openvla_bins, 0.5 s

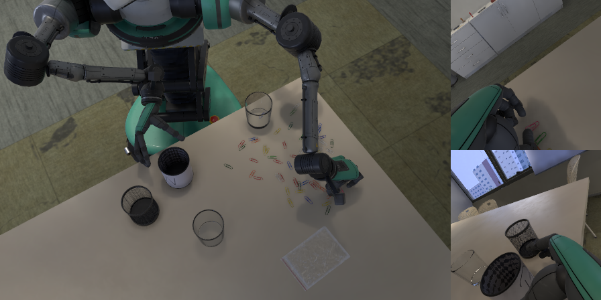R -172 0 1190, 60 80 5, -77 59 -24, 96, tips 15 -12 123, 21 106 124, 4 106 125, -13 107 122, -28 104 102. L 325 110 1182, 10 55 83, -91 39 -15, 11, tips 17 -28 106, 17 -65 108, 6 -43 74, -10 -40 66, -22 -39 60. Camera 1145, -6 -45 -89

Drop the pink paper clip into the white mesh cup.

147 155 129 128 128 128 255 128 128 128 128 128 128 128 128 128 128 128 128 128 128 128 128 135 142 129 127 129 30 128 128 128 128 128 128 128 128 128 128 128 128 128 128 128
